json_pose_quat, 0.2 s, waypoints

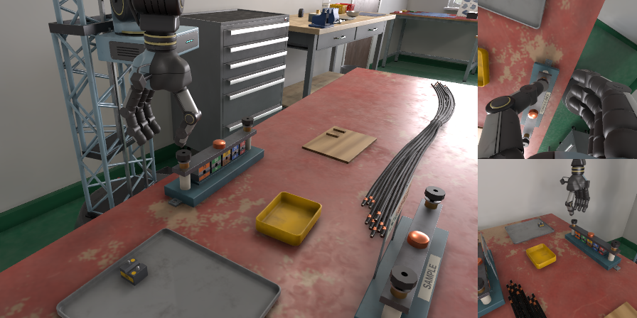R 433 -495 165, -4 0 -100, -100 -3 4, 52, tips 0 -39 176, 30 36 178, 0 36 178, -30 36 178. Camera 812 -1107 477, -29 84 -47, 94 34 3
{"arm": {"position": [0.433, -0.495, 0.165], "rotation": [0.016, 0.716, -0.697, -0.015], "gripper": 0.052, "thumb": [0.000, -0.039, 0.176], "index": [0.030, 0.036, 0.178], "middle": [0.000, 0.036, 0.178], "ring": [-0.030, 0.036, 0.178]}}

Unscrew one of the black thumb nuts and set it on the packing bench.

{"arm": {"position": [0.445, -0.489, 0.158], "rotation": [0.016, 0.563, -0.826, -0.018]}}
